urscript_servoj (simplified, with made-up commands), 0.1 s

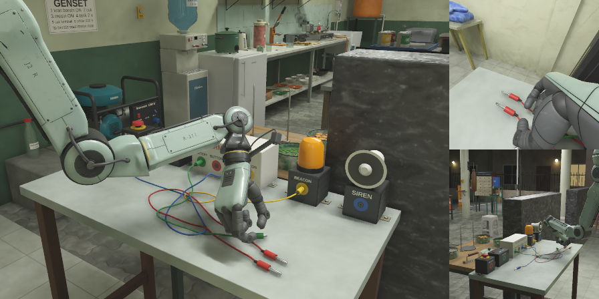R joints 29 14 86 -36 -112 148, 411 -353 40, 15 -42 -89, -99 -5 -15, 12, tips 22 35 128, 23 78 130, 8 52 89, -13 48 80. Torso joints 702. Base. Camera -249 -730 524, 76 54 -35, 58 -82 0
servoj([0.5077, 0.2432, 1.5074, -0.6343, -1.9522, 2.5831])
rq_move(229)
set_thumb([0.022, 0.035, 0.128])
set_index([0.023, 0.078, 0.130])
set_middle([0.008, 0.052, 0.089])
set_ring([-0.013, 0.048, 0.080])
set_torso([0.702])
set_base([0.000, 0.000, 0.0000])

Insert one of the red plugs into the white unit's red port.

servoj([0.5086, 0.2662, 1.4570, -0.6495, -1.9570, 2.5753])
set_thumb([0.021, 0.034, 0.128])
set_middle([0.008, 0.053, 0.089])
set_base([0.000, 0.000, 0.0002])
